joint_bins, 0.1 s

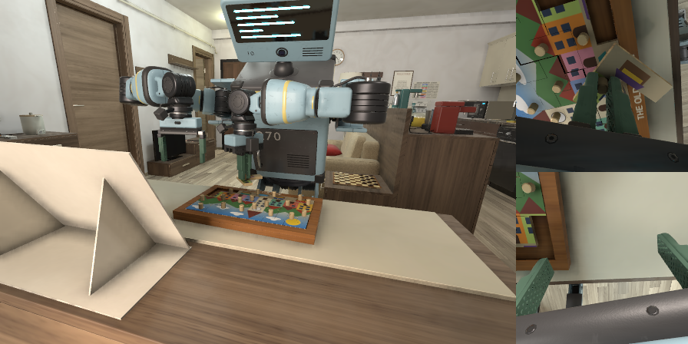R joints 133 60 -94 130 -82 91 -121, 402 -251 136, 1 0 -100, 17 -99 0, 110. L joints 123 4 -90 105 -89 90 -19, 377 -62 94, 0 0 -100, -86 51 0, 11. Torso joints 345. Base. Camera 1049 166 296, -93 -26 -26, -27 96 2

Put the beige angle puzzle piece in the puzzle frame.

129 140 131 128 129 133 116 255 127 117 128 113 127 127 94 0 128 128 128 128
